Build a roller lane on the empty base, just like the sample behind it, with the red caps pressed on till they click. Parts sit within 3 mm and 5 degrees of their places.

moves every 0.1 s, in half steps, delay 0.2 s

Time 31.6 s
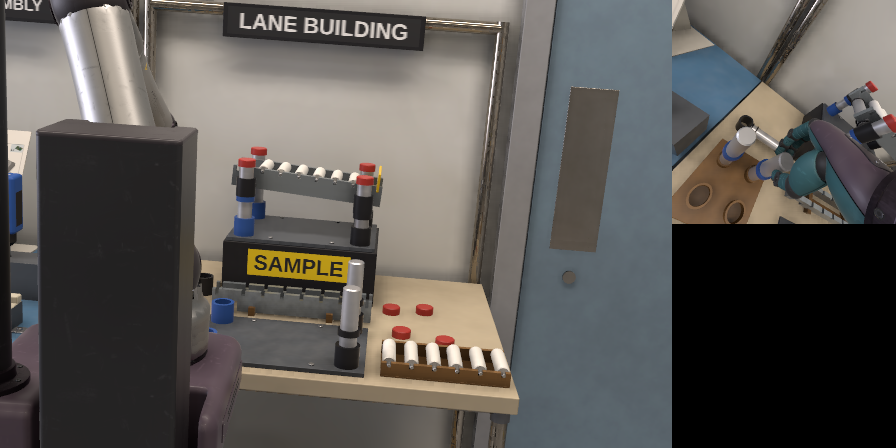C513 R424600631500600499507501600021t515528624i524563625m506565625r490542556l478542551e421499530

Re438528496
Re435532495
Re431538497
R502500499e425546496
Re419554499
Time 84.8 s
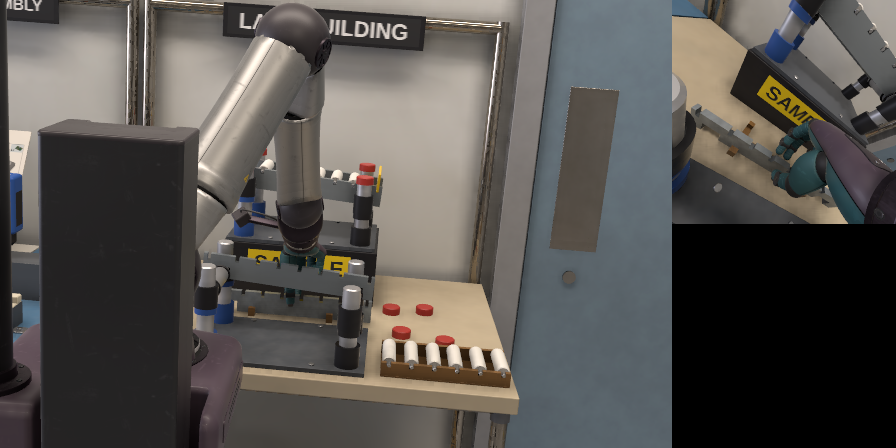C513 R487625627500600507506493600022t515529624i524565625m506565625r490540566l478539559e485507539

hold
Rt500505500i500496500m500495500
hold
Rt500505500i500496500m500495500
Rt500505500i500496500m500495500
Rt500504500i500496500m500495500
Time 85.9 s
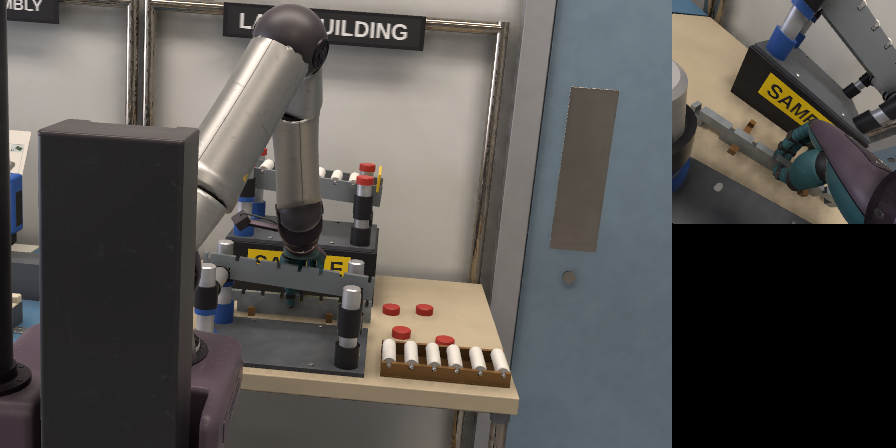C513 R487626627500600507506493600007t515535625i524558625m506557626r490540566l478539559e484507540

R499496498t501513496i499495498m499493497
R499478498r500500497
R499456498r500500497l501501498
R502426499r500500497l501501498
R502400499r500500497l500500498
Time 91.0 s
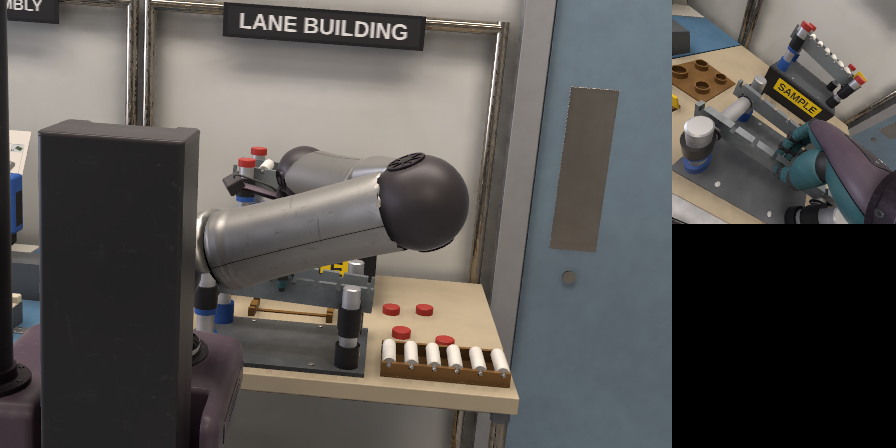C513 R484602579492600505502495600006t514537624i523558625m506557626r490543556l478542551e524543468

R499514498
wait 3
R497502500t500506498i500498499m500497498
Rt500499500i500499500m500499500
Rt500498500i500502500m500502500
R500500500t500496500i500504500m500504500
R500500500t500490500i500511500m500512500r500499502l500499501
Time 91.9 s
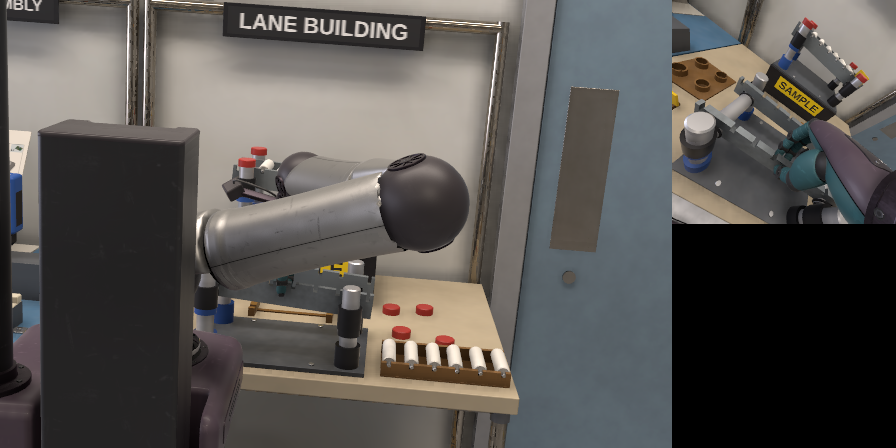C513 R484604579492600505502495600007t514535624i523558625m506557626r490543556l478542551e524543468

Rt500489500i500512501m500512500r500498506l501498505
Rt500492500i500507501m500508500r500499504l500499504
Rr500499503l501498504
Rt501500500r500499505l500499504
hold
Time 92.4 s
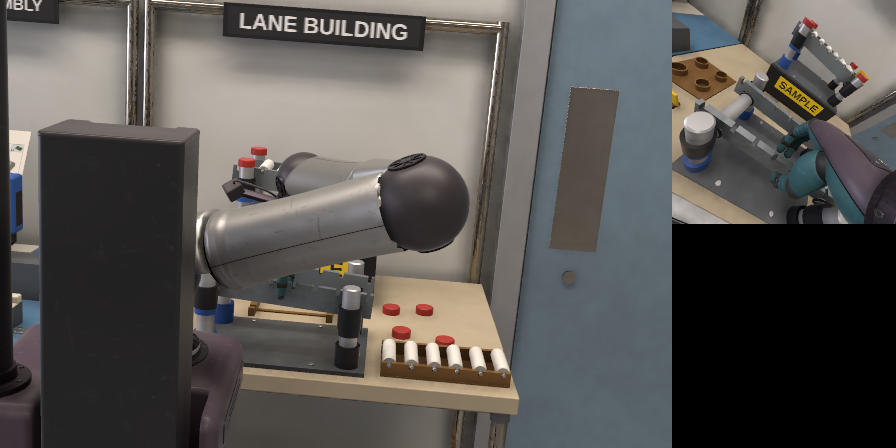C513 R484605579492600505502495600031t514524624i523570626m506570626r490541560l478540555e524543468

R497488500m500499500r500500504l500501503
R497466500l501500502
R513448502498508501500r500500501e493492495
R539444508496520501500e495492497
R566456514493532504500e494486502
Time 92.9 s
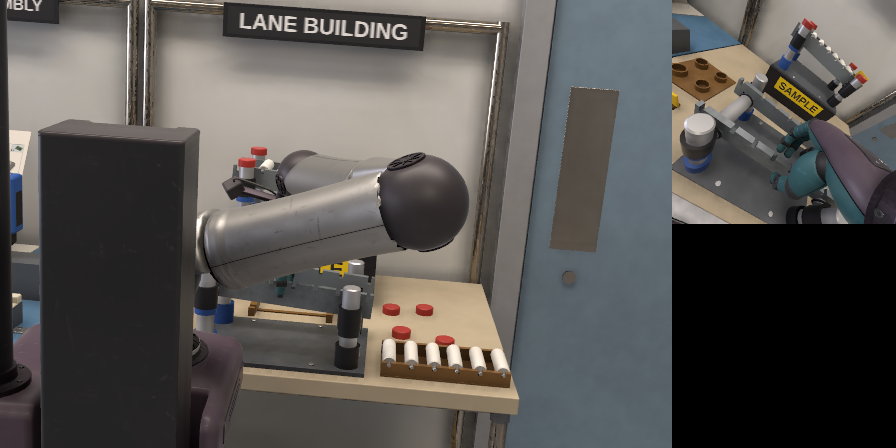C513 R484602579492600505502495600030t515525624i523570626m506569626r490540565l479539559e523542467

R584476520491542505500e494476505
R592492521491546505500e491470514
R595506521491548505500e492468518
R595512521491548505500e494470524
R595516521491548505500e497472530
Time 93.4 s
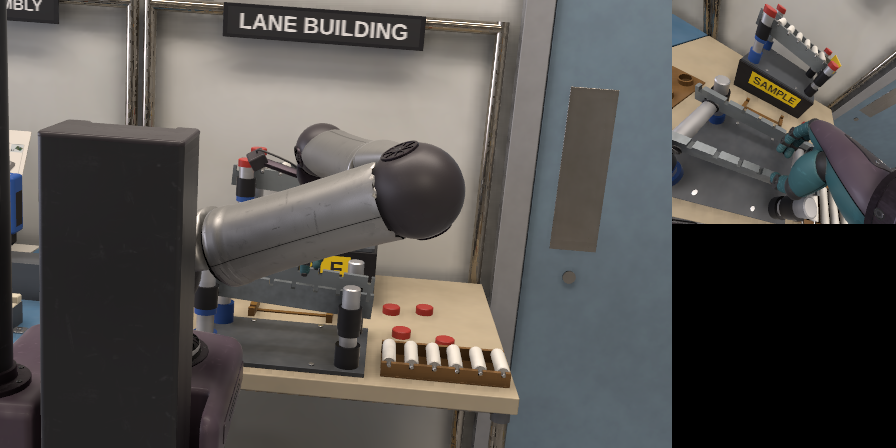C513 R496595582490600502523500597030t515525624i523570626m506569626r490540566l479539560e522540468

R595518518491548505500e498474531
R597520514491548505500e499478533
R596518509493548504500e499480533
R596518504493548504500e501484531
R595518500491548505500e502488530
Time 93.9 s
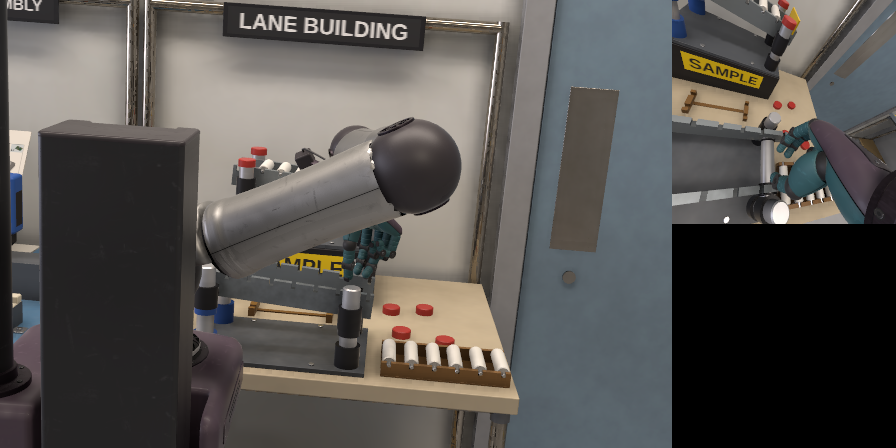C513 R515599586486599500554507584030t515525624i523570626m506569626r490540566l479539560e522534474

R594520495491548505500e503492531
R594520492491548505500e505494530
R594518487490548504500e505496530
R593518482490546504500e507500529
R592518478491546505500e507502526
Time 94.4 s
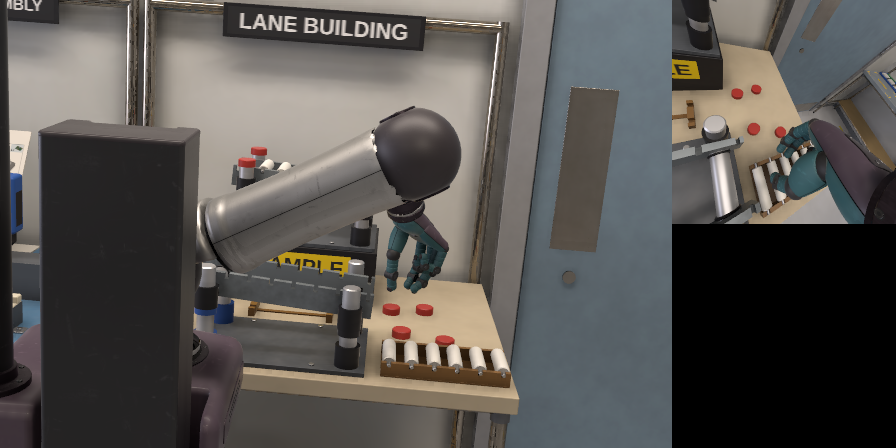C513 R535603586482598499578515561030t515525624i523570626m506569626r490540566l479539560e522532480

R591520474491548505500e508506525
R591520471491548505500e510508526
R592522468491548505500e511512528
R592524468490546504500e512516529
R590532469491546502500e516522531
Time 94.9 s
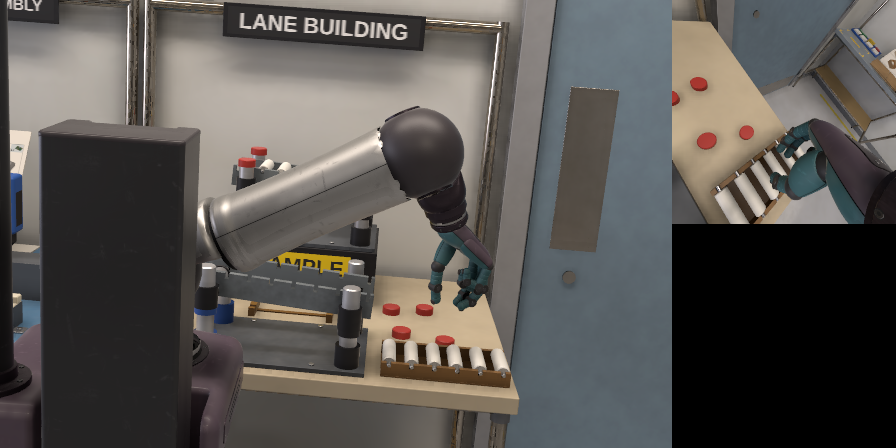C513 R556607581477597499593522528030t515525624i523570626m506569626r490540566l479539560e524534486

R586544471493544504500e519530534
R571554475493538504500e519534531
R548558482494526502500e518534524
R525548489
R509530495499506498500
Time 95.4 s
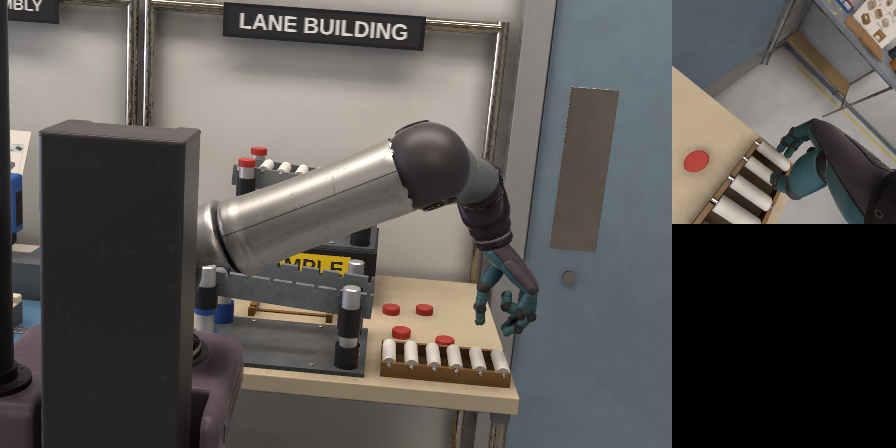C513 R572614576474597501597526500030t515525624i523570626m506569626r490540566l479539560e527538491

hold
hold
hold
hold
R499498498
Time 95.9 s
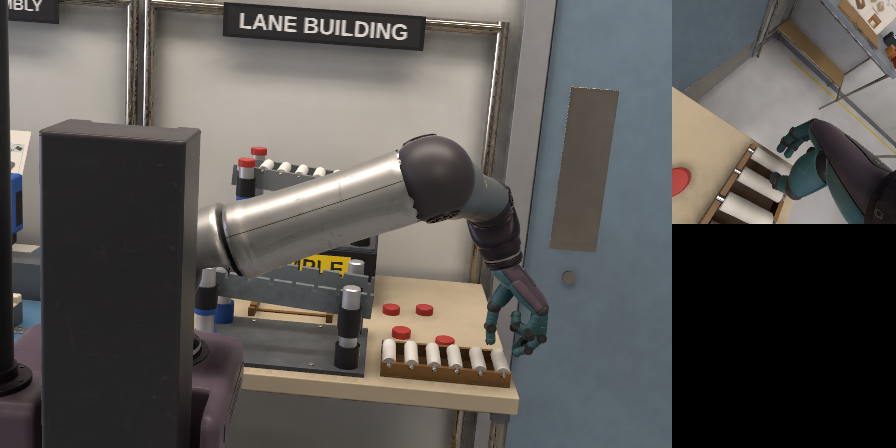C513 R575621575474597501596526494030t515525624i523570626m506569626r490540566l479539560e529541493

hold
hold
R497496497
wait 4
R498514501
R498530501
R498544501
R499544498
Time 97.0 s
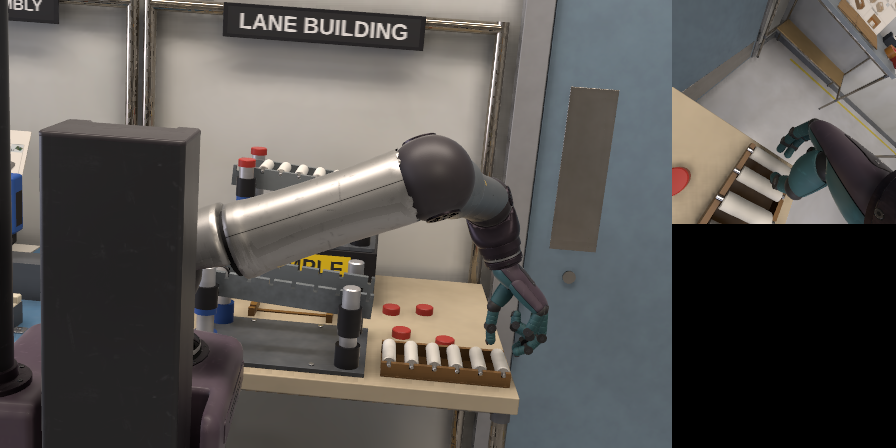C513 R575621575474597501596526494030t515525624i523570626m506569626r490540566l479539560e529541493

R499532498
hold
hold
hold
hold
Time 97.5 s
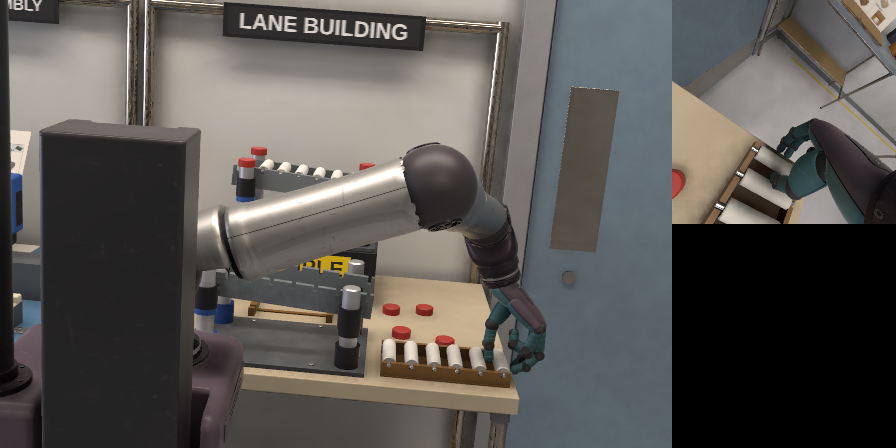C513 R575628575474597501596526494030t515525624i523570626m506569626r490540566l479539560e530544494

hold
R497500500t500505500i501493500m500494500
R494502500e503510495
R494504500t500505500i500493500m500494500e503510495
R494504500t500505500i500493500m500494500e502508496
Rt500500499i500498500m500494500e500502497
Rt500504499i499497499m500498499
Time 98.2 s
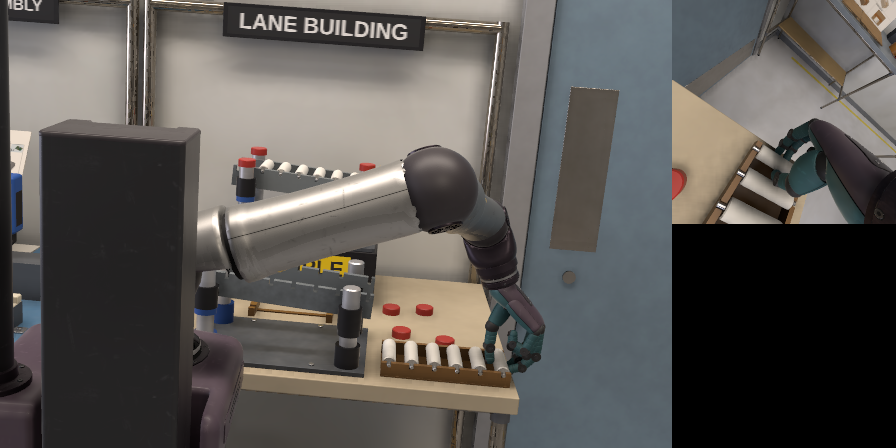C513 R575629575474597501596526494020t515528625i524563626m506564626r490540566l479539560e531545494

Rt501510498i499496498m500497498r500500498l500501498
Rt501514497i499494498m500496497r500500497l501500497
Rt501513497i499494498
R497496500i499492498m500494498r500500497l501500497
R497476500r500500497
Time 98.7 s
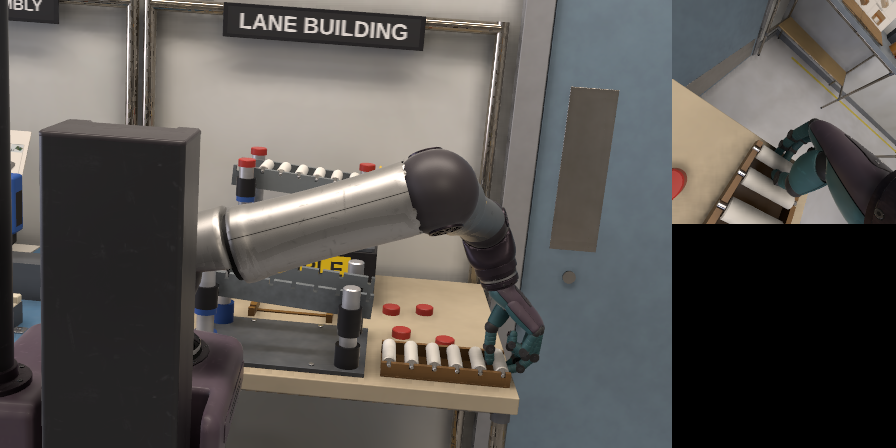C513 R575629575474597501596526494017t515529625i524561626m506562626r490540564l479539558e531545494

R496452501l500500498
R486416502r500500497l500500498e482460492
R473392502e475448487
R449382505501498502500r499501497l500501498e470438487
R426384509e465434488
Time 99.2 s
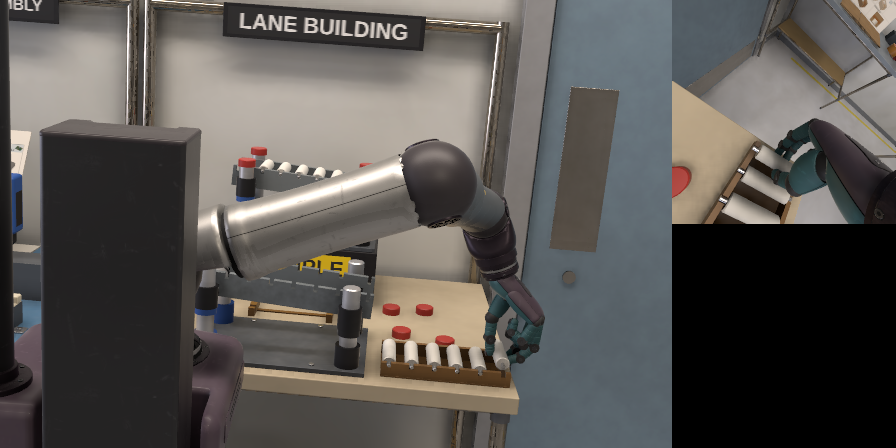C513 R574621576474597501596526494017t515529625i524561626m507562626r491540560l479539554e528540493

R401400514500498503500e462434490
R383416517500500503500r500501499l500501499e461438494
R371436519e462444499
R361450520500500503500e464448505
R358462520498500504500m499494497r500501499l500501499e467454510
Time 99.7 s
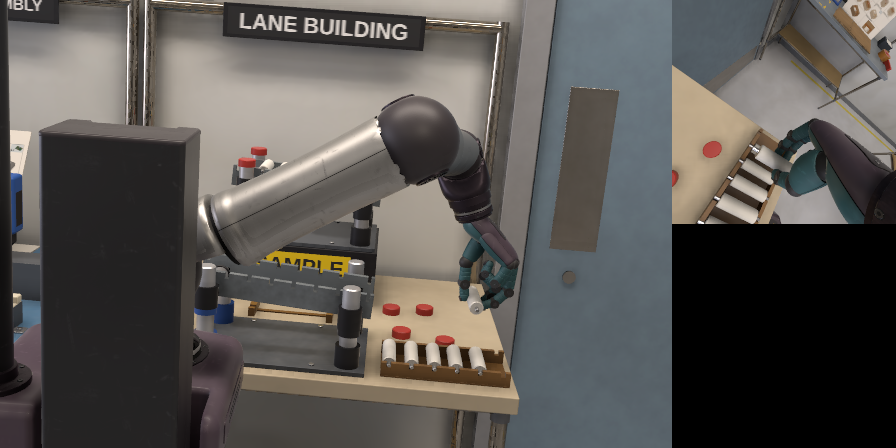C513 R557600578474596502596526494017t515529625i524561626m507562626r490541557l479541552e521527491

R357470521e468458515
R354474521500500506500e469462519
R354476521e470462523
R354474521e470464529
R354476521500500503500e469466535
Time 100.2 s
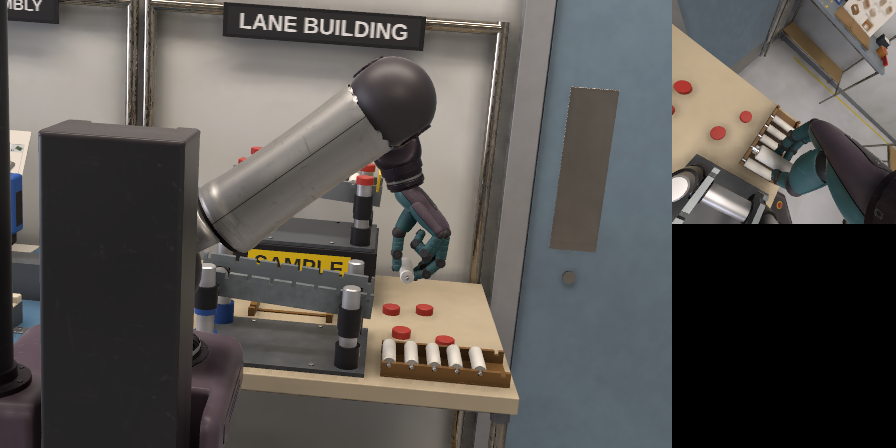C513 R531594582472596502596528494017t515529625i524561626m506561625r490542556l478542551e515519493

R354476521500500503500e468468539
R355476520e467470544
R357476521500500503500e468472549
R357478521500500506500e467474553
R357486521e466476561
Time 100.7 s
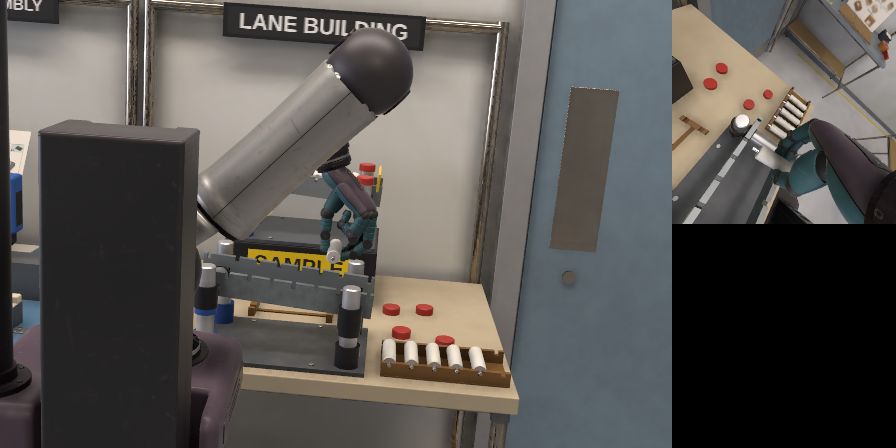C513 R499588587471596502595529494017t515529625i524561626m506561625r490542556l478542551e507511502

R358496520e466480567
R367518518500500503500e469488574
R381538516500500503500e473498576
R416554510e486508566
R451556505e497512548
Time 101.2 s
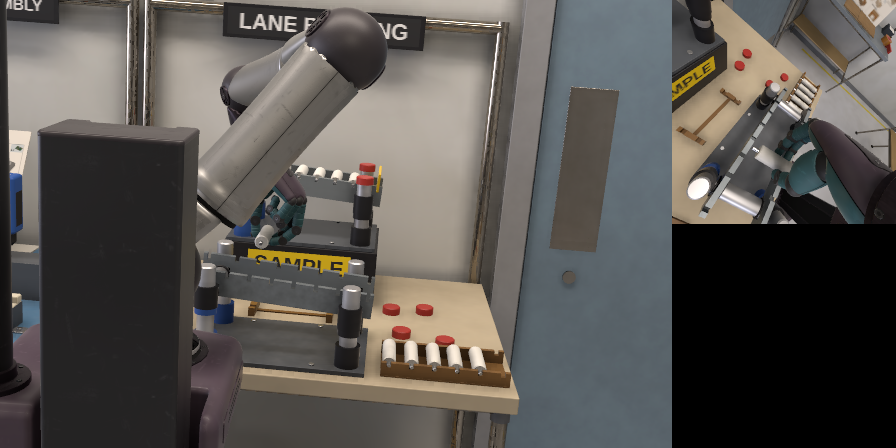C513 R471588591469595502595531494017t515529625i524561626m506561625r490542556l478542551e500507516

R480542501
hold
R499508498
hold
hold
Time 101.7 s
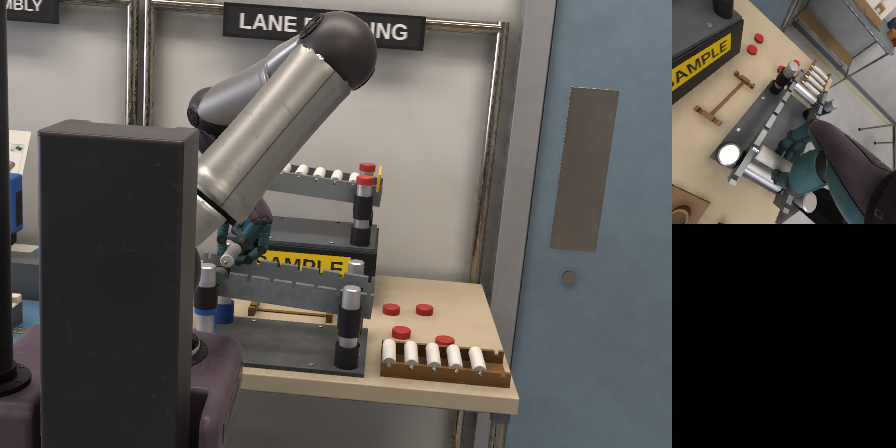C513 R463596593468595502594532494017t515529625i524561626m506561625r490542556l478542551e500509522

hold
hold
hold
R503498497
Rt502513496m500495498r500501499
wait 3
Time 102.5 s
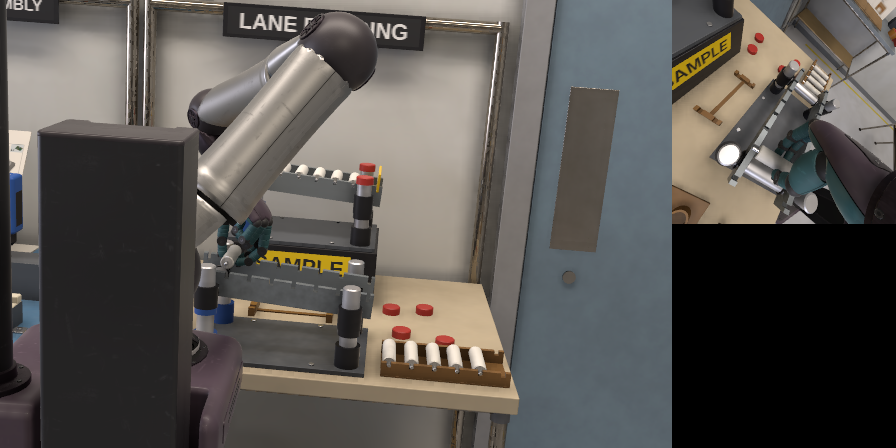C513 R463597593468595502594532494017t515529625i524561626m506561625r490542556l478542551e500509522

R502510496501502502500
R505520493
R505526493503504500500
R503526495502502499500
R502518496
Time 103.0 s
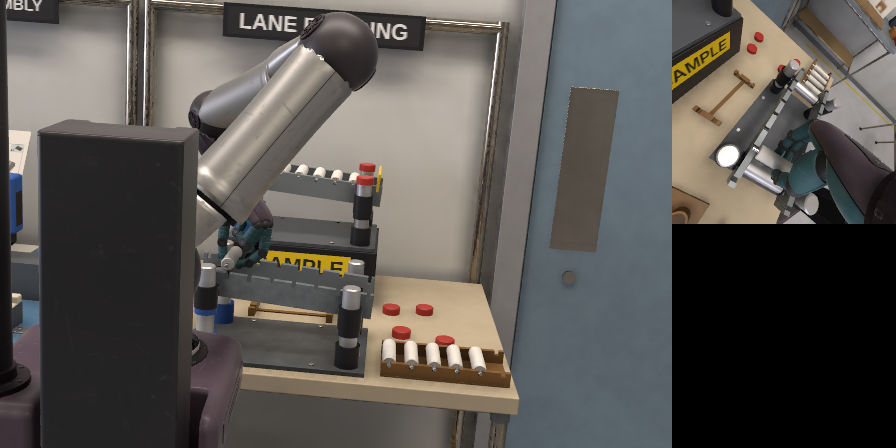C513 R463598592467594502594533493017t515529624i524561626m506561625r490543556l478542551e500509522

hold
hold
hold
Rt501510498i499494498m500496499
Rt500503499i500498499m500499499
Rt500499500i500501500m500501500
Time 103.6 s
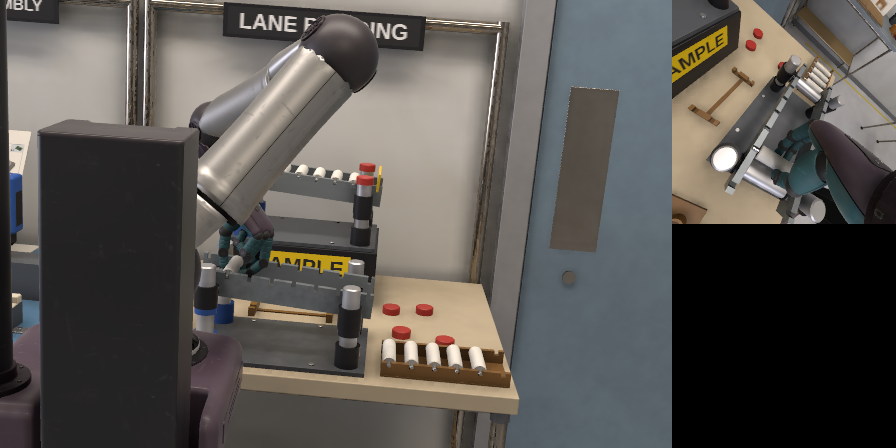C513 R464601592468595503594532493017t515529624i524561626m506561625r490543556l478542551e500510523

Rt500497500i500504500m500503500
Rt500496500i500505500m500505500
Rt500494500i500509500m500507500r500498504l500498504
Rt500498500i499506500m500505500r500499503l500499503
Rr500498507l501498506
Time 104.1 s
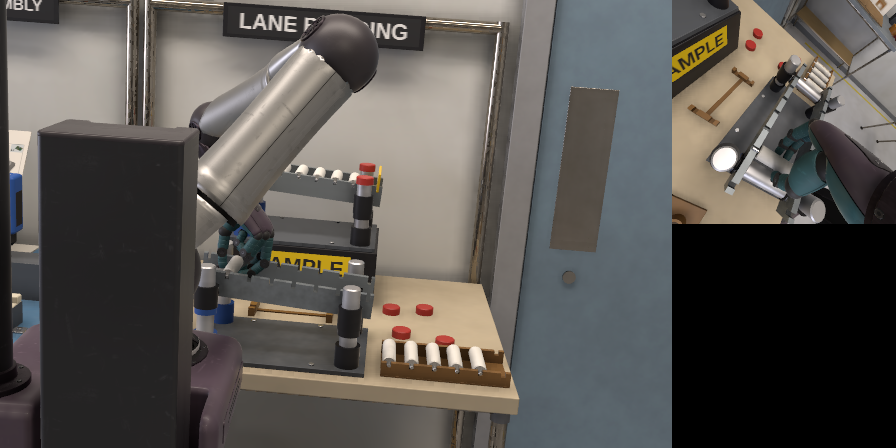C513 R464602592468595503594532493023t515526625i524564626m506564625r490543556l478542551e500510523

Rr500499504l501500503
Rt500501500i500499500l500500503
R502494499r500500502l500500502
R502474499e502498490
R507450496r500500502e500490476
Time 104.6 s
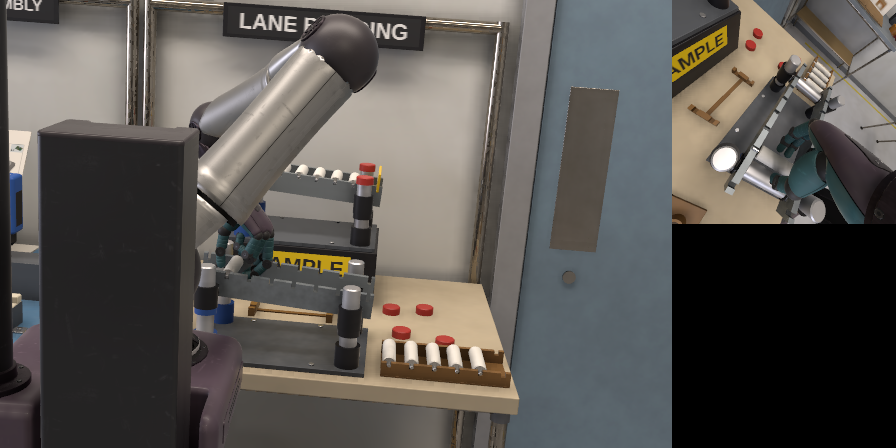C513 R464602592468595503594532493031t515524625i523570626m506569625r490540562l479540557e500510523

R539440493r500500502l500500501e506490452
R578442486e512492431
R615462480499500498500e524500421
R635480475l501499501e531510420
R644496473500498497500e532516427
